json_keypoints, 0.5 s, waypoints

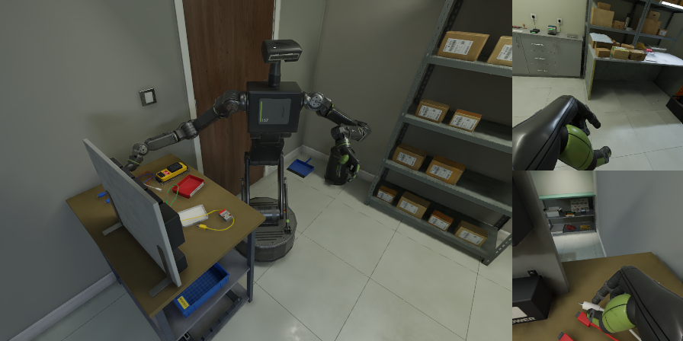R 343 -750 71, 59 20 -78, 33 -94 0, 1, tips 16 36 125, 16 58 126, 6 45 65, -10 42 59, -21 41 53. L 484 270 241, 55 -45 -70, -63 -77 0, 19, tips 15 -23 124, 15 -71 125, 7 -44 74, -10 -40 66, -22 -39 59. Base. Camera 1308 -200 909, -80 8 -60, 7 100 3
{"right": {"points": [273.0, -774.7, 165.5, 339.9, -740.7, 71.2, 346.8, -760.3, 71.3], "thumb": [16.4, 35.6, 124.8], "index": [15.7, 58.2, 125.7], "middle": [6.2, 44.6, 64.9], "ring": [-10.2, 41.8, 58.5], "little": [-21.4, 40.5, 53.0]}, "left": {"points": [417.5, 324.0, 326.0, 471.1, 255.0, 241.4, 496.0, 285.4, 241.5], "thumb": [14.9, -22.9, 124.0], "index": [15.0, -70.7, 125.2], "middle": [6.7, -43.8, 73.9], "ring": [-9.8, -40.0, 65.9], "little": [-21.6, -39.4, 59.5]}, "base": [0.0, 0.0, 0.000]}

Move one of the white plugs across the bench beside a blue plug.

{"right": {"points": [288.7, -786.8, 163.3, 363.7, -780.5, 69.3, 362.9, -800.5, 69.5], "thumb": [18.4, 42.1, 122.8], "index": [17.0, 51.7, 123.4], "middle": [6.1, 44.6, 64.6], "ring": [-10.5, 42.0, 58.1], "little": [-21.0, 41.0, 52.4]}, "left": {"points": [417.3, 324.2, 326.0, 471.0, 255.2, 241.5, 495.6, 285.5, 241.5], "thumb": [15.0, -23.0, 124.0], "index": [15.4, -70.9, 125.3], "middle": [6.6, -43.9, 74.1], "ring": [-9.9, -41.0, 64.8], "little": [-21.5, -39.4, 59.5]}, "base": [0.2, -0.7, 0.000]}
